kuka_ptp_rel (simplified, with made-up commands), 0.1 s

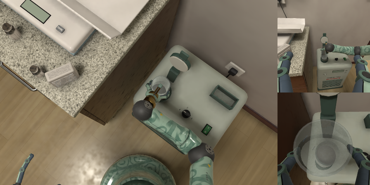R joints 40 27 -42 99 -3 -103 168, 479 -209 855, 47 -53 -71, -74 -67 0, 63, tips 0 -37 97, 0 36 97. L joints 47 38 25 138 -76 93 -81, 291 158 1185, 49 -84 -23, -87 -50 -1, 83, tips 0 50 96, 0 -49 97. Torso joints 351. Camera 300 -75 1867, 17 -5 -98, -26 -97 1

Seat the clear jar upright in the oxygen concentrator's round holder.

R: PTP_REL {A1 -1.73, A2 -1.00, A3 1.72, A4 -1.07, A5 -1.75, A6 1.79, A7 -1.01}
R: GRIP(47.8)
L: PTP_REL {A1 -0.37, A2 -0.17, A3 0.16, A4 0.11, A5 -0.07, A6 0.05, A7 -0.20}
SET_torso({t1 1.2})
